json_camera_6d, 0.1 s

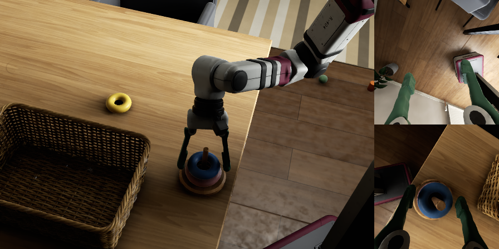R 38 88 1005, -6 95 32, -100 -5 -3, 88. L 196 485 506, -5 66 75, -48 -68 56, 100. Camera 871, 5 -66 -75
{"right": {"position": [0.038, 0.088, 1.005], "rotation": [0.012, 0.316, -0.949, -0.998, -0.053, -0.030], "gripper": 0.088}, "left": {"position": [0.196, 0.485, 0.506], "rotation": [-0.875, 0.332, -0.351, -0.481, -0.675, 0.560], "gripper": 0.100}}

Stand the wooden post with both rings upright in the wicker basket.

{"right": {"position": [0.038, 0.086, 1.003], "rotation": [0.012, 0.316, -0.949, -0.998, -0.053, -0.030], "gripper": 0.088}, "left": {"position": [0.196, 0.485, 0.506], "rotation": [-0.876, 0.332, -0.351, -0.480, -0.675, 0.560], "gripper": 0.100}}
